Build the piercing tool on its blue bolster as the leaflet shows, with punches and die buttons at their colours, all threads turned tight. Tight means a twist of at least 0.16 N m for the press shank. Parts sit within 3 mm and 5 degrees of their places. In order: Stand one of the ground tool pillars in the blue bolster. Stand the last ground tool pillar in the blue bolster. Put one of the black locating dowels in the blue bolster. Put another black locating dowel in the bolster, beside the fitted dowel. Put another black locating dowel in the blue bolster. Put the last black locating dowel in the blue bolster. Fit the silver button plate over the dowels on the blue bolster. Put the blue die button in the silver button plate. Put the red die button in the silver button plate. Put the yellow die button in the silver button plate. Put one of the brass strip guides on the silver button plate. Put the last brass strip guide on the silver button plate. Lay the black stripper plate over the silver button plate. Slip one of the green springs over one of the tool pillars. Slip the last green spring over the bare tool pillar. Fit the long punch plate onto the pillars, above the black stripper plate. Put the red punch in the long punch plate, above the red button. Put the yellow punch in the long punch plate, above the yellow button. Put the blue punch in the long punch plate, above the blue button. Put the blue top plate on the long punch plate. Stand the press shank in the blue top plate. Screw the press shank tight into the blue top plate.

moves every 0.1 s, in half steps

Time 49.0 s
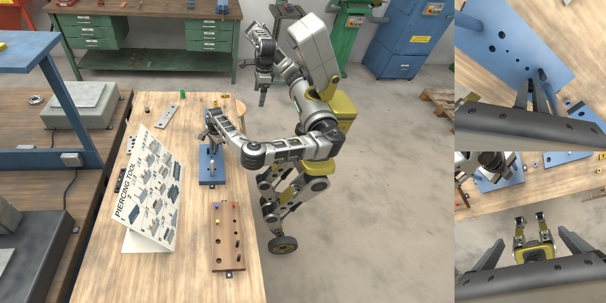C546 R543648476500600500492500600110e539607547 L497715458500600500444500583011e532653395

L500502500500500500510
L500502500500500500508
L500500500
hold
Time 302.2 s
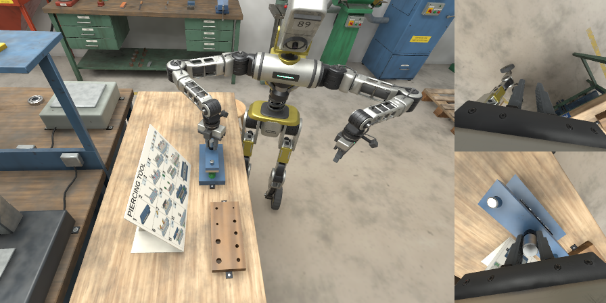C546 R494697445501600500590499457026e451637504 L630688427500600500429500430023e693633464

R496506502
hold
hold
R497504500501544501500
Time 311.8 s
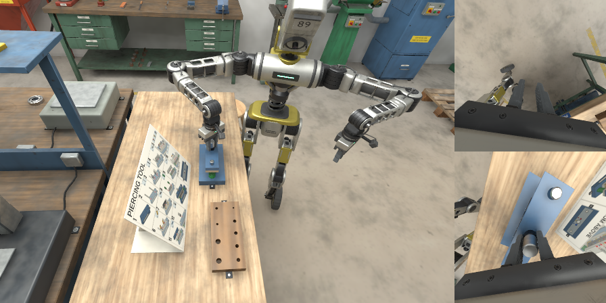C546 R494697445500600500421500438026e451638504 L630688427500600500428500430023e693633464

R497500500500612500500
R497498500501610501500e501494496
R499498499501610501500
R499498499501612501500
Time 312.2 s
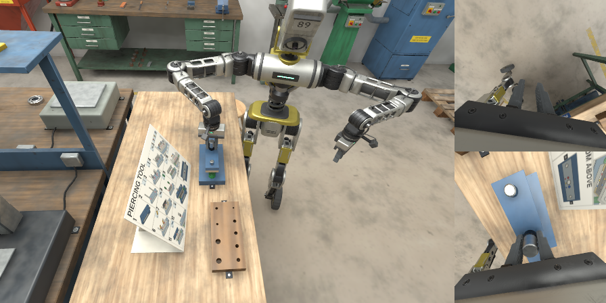C546 R494697445500600501401500515026e451638503 L630688427500600500428500430023e693633464

R497498500499612501500
R497498500499612501500
R497498500501612501500
R497498500501612501500e500498500
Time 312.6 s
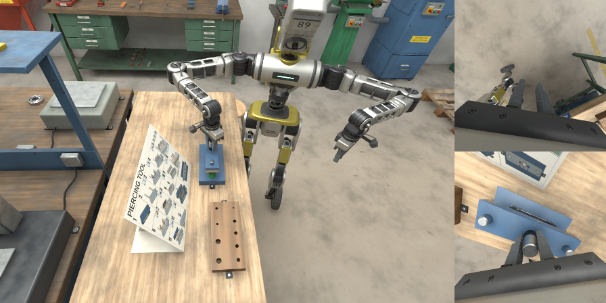C546 R494697445500600500443500582026e451640504 L630688427500600500429500430023e693633464

R497498500501610501500
R497498500500610503500
R497498500500612503500e501496496
R497498500501612501500
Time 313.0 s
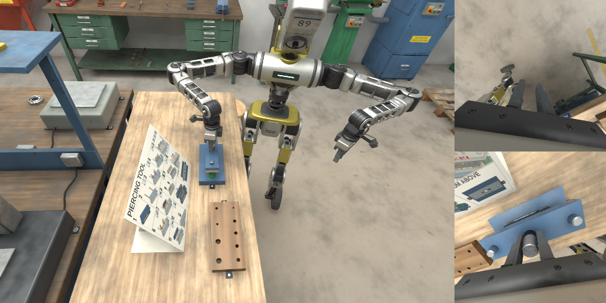C546 R494698445500600500520500598026e451639504 L630688427500600500428500430023e693632464

R497498500501582501500
R497498500501540501500
hold
hold
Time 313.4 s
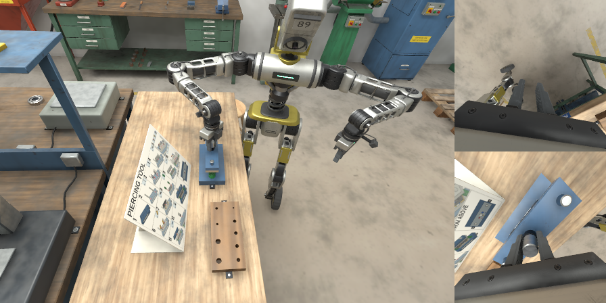C546 R494698445500600500555500583026e451639504 L630688427500600500428500430023e693633464

R497498500500498500510
hold
hold
R500500500501500501500
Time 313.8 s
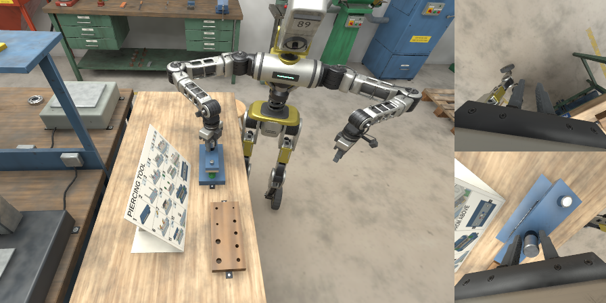C546 R493697445500600500555500583036e451639504 L630688427500600500428500430023e692633464

hold
R501500499500472500500
R500500500500428500500
R500500500500398500500
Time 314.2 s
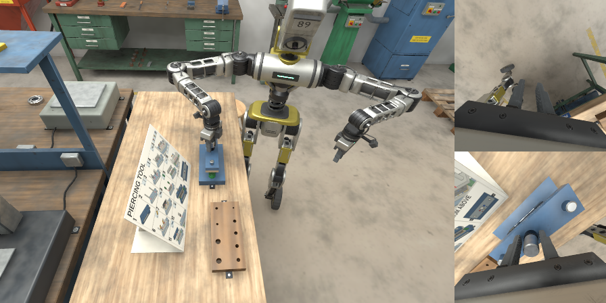C546 R493697445500600500534500594036e451639504 L630688427500600500428500430023e692633464

R501500501500390500500
R500500500500388500500e499494501
R500500500500388500500
R500500500501388499500
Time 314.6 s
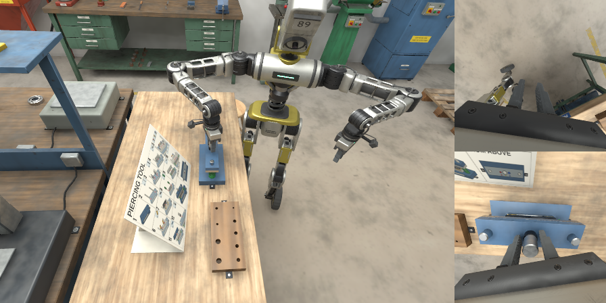C546 R493697445500600500455500589036e451639504 L630688427500600500428500430023e693633464

R500500500501390499500
R500500500500390500500
R500500500500388500500e499496501
R500500500500388500500
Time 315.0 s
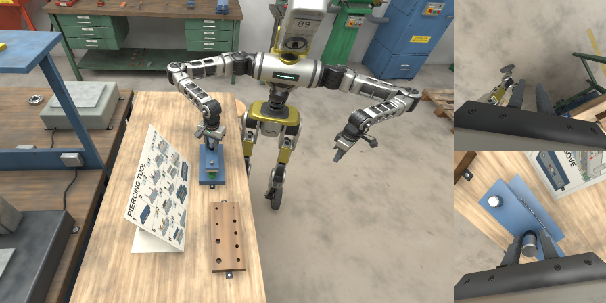C546 R494697445500600500404500528036e451639504 L630688427500600500428500430023e693632464

R500500500500390500500
R500500500500390500500
R500500500500388500500e499496501
R500500500500388500500
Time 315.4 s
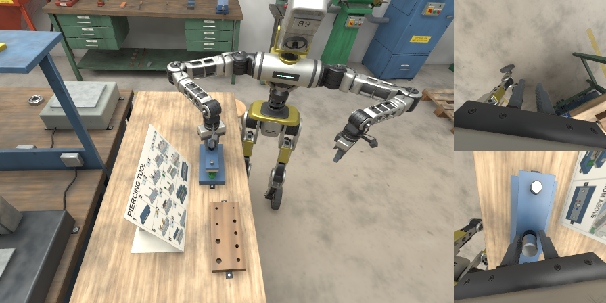C546 R494697445500600500413500450036e451639504 L630688427500600500428500430023e693632464

R500500500500390500500
R500500500500390500500
R500500500500388500500e499496501
R500500500500388500500
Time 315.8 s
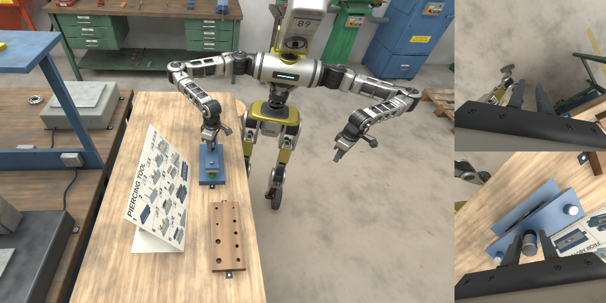C546 R494697445500600500477500403036e451638504 L630688427500600500428500430023e693632464

R500500500500390500500
R500500500500390500500
R500500500500388500500e499496501
R500500500500388500500
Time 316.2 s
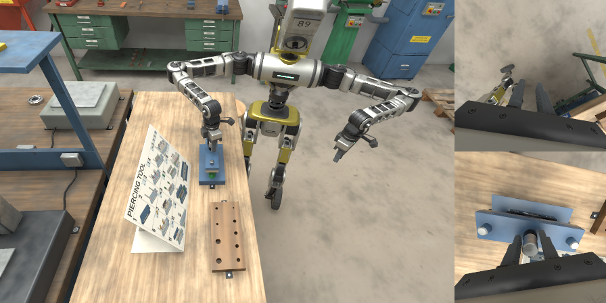C546 R494697445500600500555500416036e451638504 L630688427500600500428500430023e693632464

R500498500500390500500
R500500500500390500500
R500500500500388500500e499496501
R500500500500388500500
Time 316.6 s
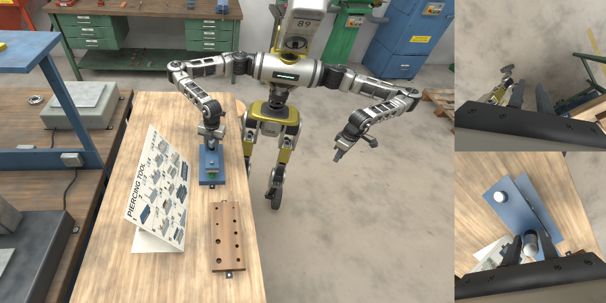C546 R494697445500600500598500482036e451638503 L630688427500600500428500430023e693632464

R500500500501390499500
R500502500501418499500
R500502500500460500500
R500502500
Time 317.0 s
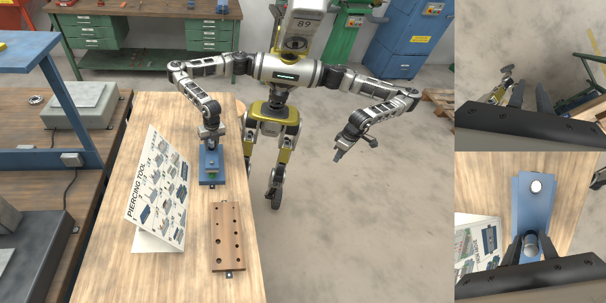C546 R494697445500600500592500539036e451638503 L630688427500600500428500430023e693632464

hold
R500500500500502500464
hold
R500500500500500500500
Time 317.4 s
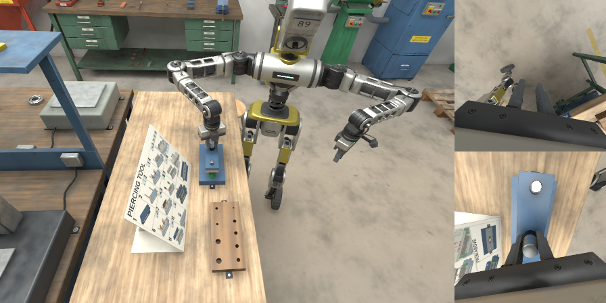C546 R494698445500600500592500539026e451638503 L630688427500600500428500430023e693632464

hold
hold
R499500499500528500500
R499500499500572500500e499496501
R499500499500602500500
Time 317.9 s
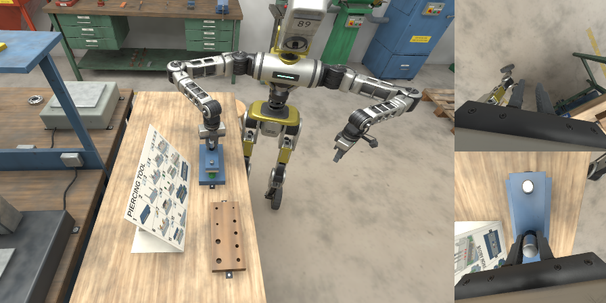C546 R494698445500600500599500517026e451638503 L630688427500600500428500430023e693632464

R499500499500610500500
R499500499500612500500
R499500499500612500500e499496501
R499500499500612500500
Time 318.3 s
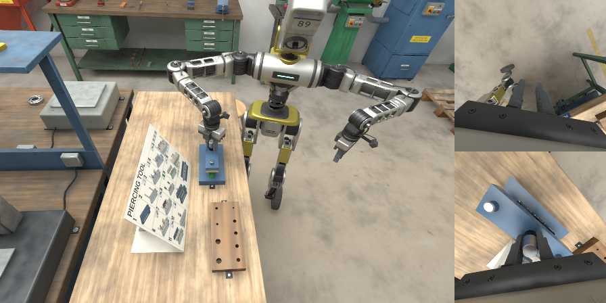C546 R494698445500600500580500440026e451638503 L630688427500600500428500430023e693633464

R499500499501612501500
R497500500501612501500
R497500500500612503500
R497500500500612503500
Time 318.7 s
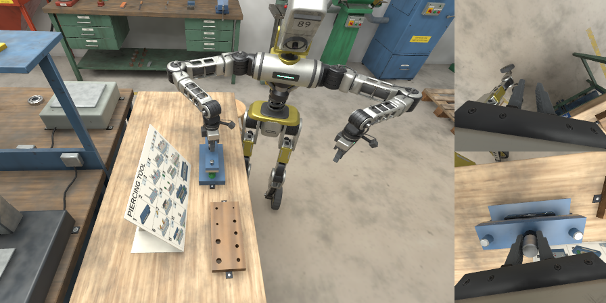C546 R494698445500600500512500401026e451638504 L630688427500600500429500430023e693633464

R497500500501612501500e499498501
R497500500500610500500
R497500500501610501500
R497498500501612501500
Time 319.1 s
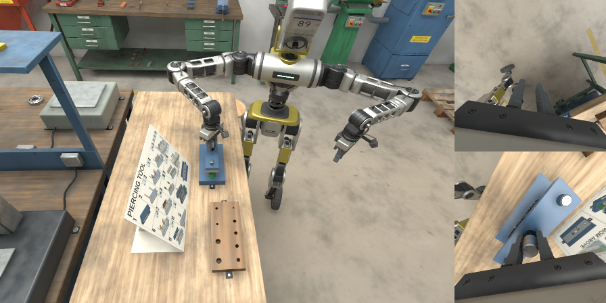C546 R494698445500600500436500423026e451639504 L630688427500600500429500430023e693632464

R497498500500612500500e500498500
R497498500500612500500
R497498500501612501500
R497498500501610501500
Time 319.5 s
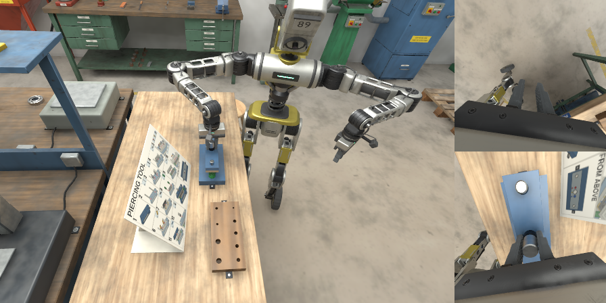C546 R494698445500600500400500494026e451639504 L630688427500600500428500430023e693633464

R497498500500610500500e500496500
R497498500499612501500
R497498500500612503500
R497498500500612500500
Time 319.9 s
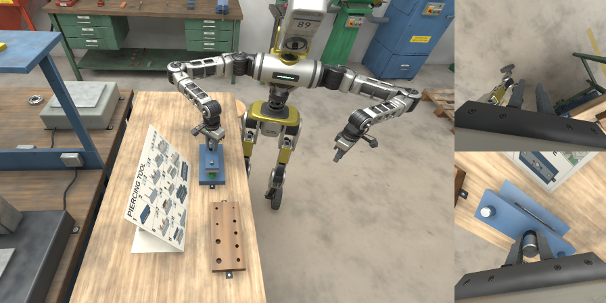C546 R494698445500600500427500568026e451639504 L630688427500600500428500430023e693633464

R497498500500612500500
R499498499501610501500e501496496
R499498499500610503500
R497498500500612503500
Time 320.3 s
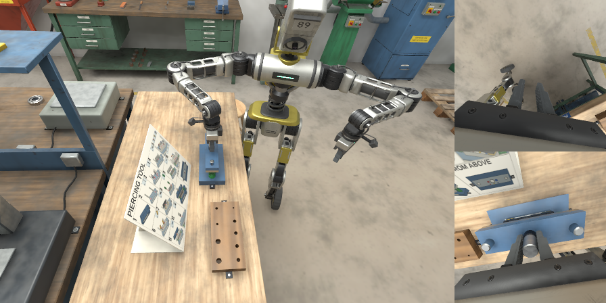C546 R494698445500600500499500600026e451639504 L630688427500600500428500430023e692633464

R497498500501612501500
R499498499500582500500
R499498499500540500500
hold
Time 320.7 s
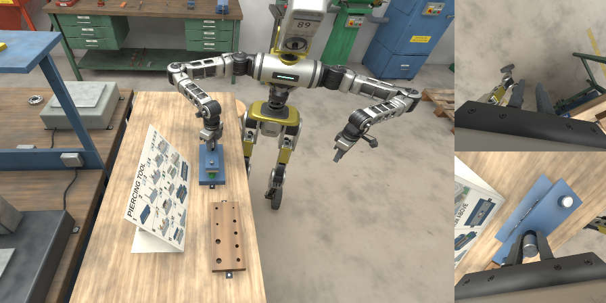C546 R494698445500600500554500584026e451640504 L630688427500600500428500430023e693633464

hold
R499498499500498500510
hold
hold
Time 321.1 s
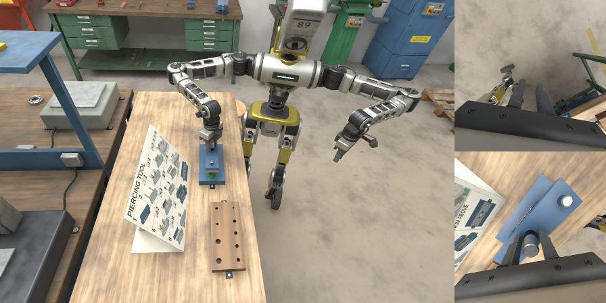C546 R493698445500600500555500584036e451640504 L630688427500600500428500430023e692633464

R500498500500472500500
R500500500500428500500e500494500
R501500501500398500500
R500500500500390500500
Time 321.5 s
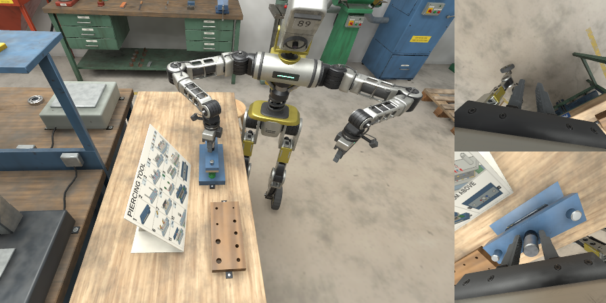C546 R493697445500600500514500599036e451639504 L630688427500600500428499430023e692632464

R500502500500388500500
R500500500500388500500e500492497
R501500501500390500500
R500498500500390500500
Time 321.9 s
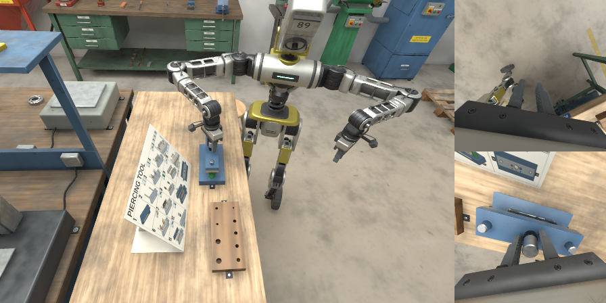C546 R494698445500600500438500578036e451639504 L630688427500600500428500430023e693633464

R500500500500388500500
R500500500500388500500
R500500500500390500500
R500500500500390500500e500496500
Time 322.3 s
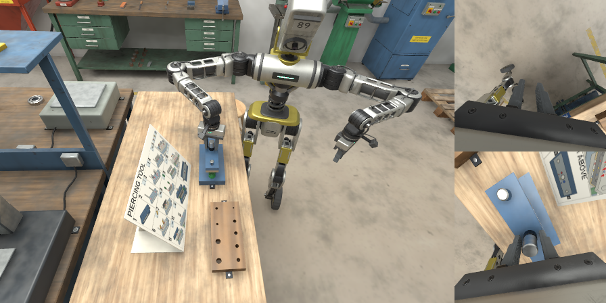C546 R494698445500600500400500508036e451639504 L630688427500600500429500430023e693633464

R499500501500390500500
R500500500500388500500
R500500500500388500500
R500500500500390500500e501492496
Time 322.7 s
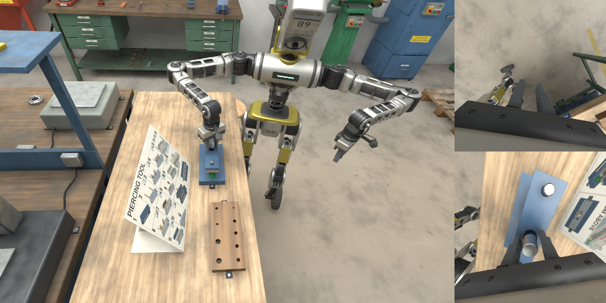C546 R494698445500600500426500433036e451639504 L630688427500600500429500430023e693633464

R500500500500390500500
R500500500500388500500
R500500500500388500500
R500500500500390500500
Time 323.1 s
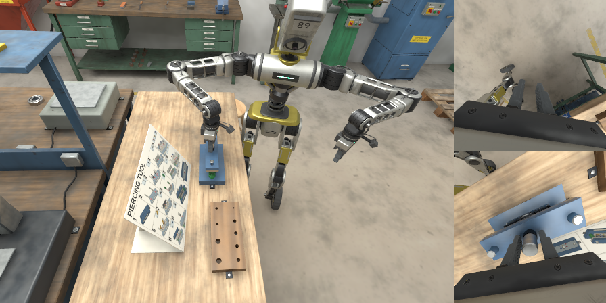C546 R493698445500600500498500400036e451638504 L630688427500600500428500430023e693633464

R500500500500390500500
R500500500500388500500e500496500
R500500500500388500500
R500500500500390500500
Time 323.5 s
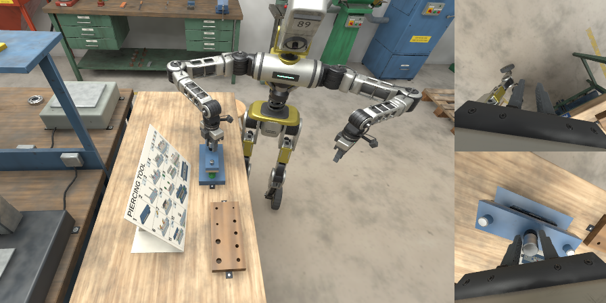C546 R493698445500600500571500430036e451638503 L630688427500600500429500430023e692632464

R500500500500390500500
R500500500500390500500
R500500500500388500500e499496501
R500500500500388500500
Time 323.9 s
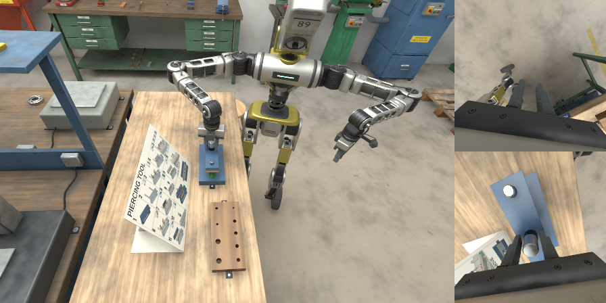C546 R493698445499600500600501503036e451638503 L630688427500600500428500430023e692633464

R500500500501418499500
R500502500501462499500
hold
hold
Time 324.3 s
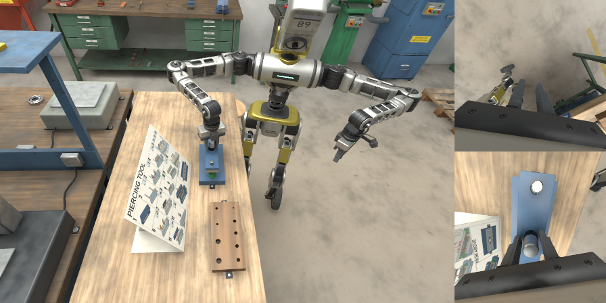C546 R493698445500600501592500539036e451638503 L630688427500600500428500430023e693633464

R500500500500500500464
hold
hold
hold
hold
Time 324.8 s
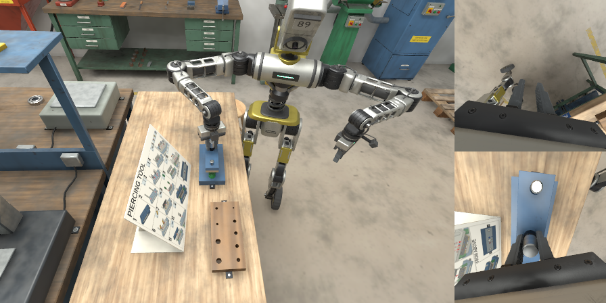C546 R494698445500600501592500539026e451638503 L630688427500600500428500430023e693633464

R499500499499528501500
R499500499499572501500e499496501
R499500499499602501500
R499500499499610501500
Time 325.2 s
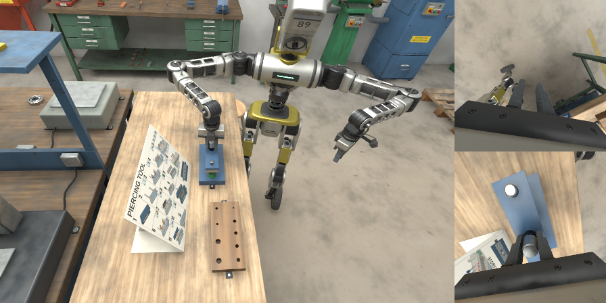C546 R494698445500600501599500487026e451638503 L630688427500600500428500430023e693633464

R499500499499612501500
R499500499499612501500
R499500499500610500500e500498500
R499500499501610501500
